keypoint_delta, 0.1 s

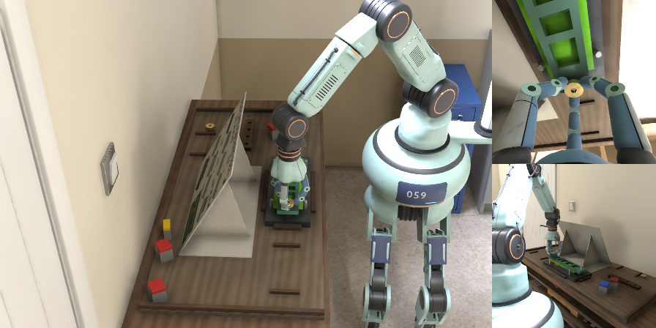R 83 1079 1400, -1 100 0, 67 0 -75, 23, tips 0 -19 147, 17 9 146, -16 10 147. Base. Camera 1165, -2 56 83, 100 3 0

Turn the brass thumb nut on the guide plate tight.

R500499500522500495478500504t500517492i480490489m519488489 B500500500
